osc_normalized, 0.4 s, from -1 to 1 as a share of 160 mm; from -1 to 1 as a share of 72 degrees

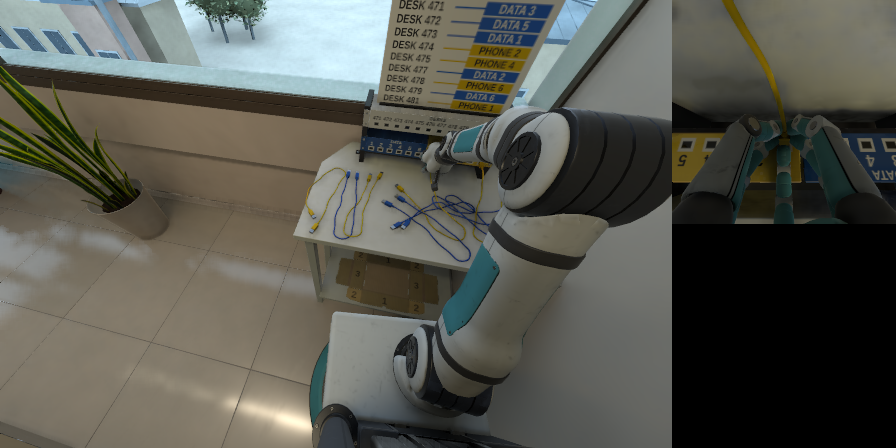R 718 -96 72, 67 -8 -74, 66 51 54, 17, tips 0 -13 145, 13 -4 146, 8 10 146, -14 19 145, -11 -4 146. Base. Camera 14 193 616, 58 5 -81, 9 -100 0

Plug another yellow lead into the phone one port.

[0.037, 0.000, 0.011, -0.007, -0.040, 0.001, 0.98, 0.000, 0.000, 0.000, 0.000, 0.000, 0.000, 0.000, 0.000, 0.000, 0.000, 0.000, 0.000, 0.000, 0.000, 0.000, -0.002, 0.000, 0.000]
